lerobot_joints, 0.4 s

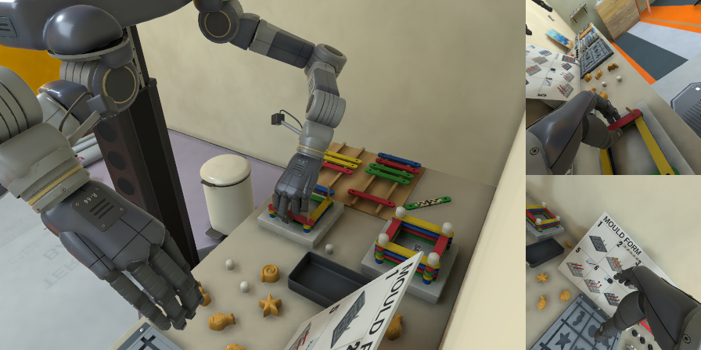R joints 99 74 -53 103 83 -91 -3, 371 -473 1053, 0 0 -100, 100 0 0, 96, tips 15 -12 123, 21 106 124, 4 106 125, -13 107 122, -28 104 102. L joints 20 63 -88 89 85 -61 -36, 376 -77 836, -3 0 -100, 17 99 0, 14, tips 15 -32 124, 24 -61 126, 7 -61 125, -9 -41 65, -21 -39 58. Torso joints 545. Base. Camera 629 -660 1397, -38 72 -58, 90 43 -7
{"right_j1.pos": 98.5, "right_j2.pos": 74.2, "right_j3.pos": -53.4, "right_j4.pos": 103.2, "right_j5.pos": 82.5, "right_j6.pos": -91.5, "right_j7.pos": -3.1, "right_grip.pos": 100, "right_thumb_x.pos": 14.9, "right_thumb_y.pos": -12.0, "right_thumb_z.pos": 123.1, "right_index_x.pos": 21.1, "right_index_y.pos": 105.6, "right_index_z.pos": 124.2, "right_middle_x.pos": 3.9, "right_middle_y.pos": 106.3, "right_middle_z.pos": 125.3, "right_ring_x.pos": -12.5, "right_ring_y.pos": 106.7, "right_ring_z.pos": 121.6, "right_little_x.pos": -28.1, "right_little_y.pos": 104.3, "right_little_z.pos": 102.2, "left_j1.pos": 19.7, "left_j2.pos": 62.6, "left_j3.pos": -88.1, "left_j4.pos": 89.5, "left_j5.pos": 84.8, "left_j6.pos": -61.0, "left_j7.pos": -36.0, "left_grip.pos": 14, "left_thumb_x.pos": 15.0, "left_thumb_y.pos": -32.2, "left_thumb_z.pos": 124.5, "left_index_x.pos": 23.6, "left_index_y.pos": -60.6, "left_index_z.pos": 126.1, "left_middle_x.pos": 6.6, "left_middle_y.pos": -61.2, "left_middle_z.pos": 124.8, "left_ring_x.pos": -9.5, "left_ring_y.pos": -40.6, "left_ring_z.pos": 64.8, "left_little_x.pos": -21.3, "left_little_y.pos": -39.4, "left_little_z.pos": 58.4, "t1.pos": 545.0, "forward.pos": 0.0, "left.pos": 0.0, "turn_left.pos": 0.0}

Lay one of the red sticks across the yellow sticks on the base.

{"right_j1.pos": 98.5, "right_j2.pos": 74.2, "right_j3.pos": -53.4, "right_j4.pos": 103.2, "right_j5.pos": 82.5, "right_j6.pos": -91.5, "right_j7.pos": -3.2, "right_grip.pos": 100, "right_thumb_x.pos": 14.9, "right_thumb_y.pos": -12.0, "right_thumb_z.pos": 123.1, "right_index_x.pos": 21.1, "right_index_y.pos": 105.6, "right_index_z.pos": 124.3, "right_middle_x.pos": 3.9, "right_middle_y.pos": 106.3, "right_middle_z.pos": 125.3, "right_ring_x.pos": -12.6, "right_ring_y.pos": 106.7, "right_ring_z.pos": 121.6, "right_little_x.pos": -28.2, "right_little_y.pos": 104.3, "right_little_z.pos": 102.2, "left_j1.pos": 19.7, "left_j2.pos": 62.6, "left_j3.pos": -88.1, "left_j4.pos": 89.4, "left_j5.pos": 84.8, "left_j6.pos": -61.0, "left_j7.pos": -36.0, "left_grip.pos": 20, "left_thumb_x.pos": 14.9, "left_thumb_y.pos": -28.6, "left_thumb_z.pos": 124.7, "left_index_x.pos": 23.7, "left_index_y.pos": -63.6, "left_index_z.pos": 126.3, "left_middle_x.pos": 6.6, "left_middle_y.pos": -64.2, "left_middle_z.pos": 124.8, "left_ring_x.pos": -9.5, "left_ring_y.pos": -40.6, "left_ring_z.pos": 64.7, "left_little_x.pos": -21.2, "left_little_y.pos": -39.4, "left_little_z.pos": 58.2, "t1.pos": 545.0, "forward.pos": 0.0, "left.pos": 0.0, "turn_left.pos": 0.0}
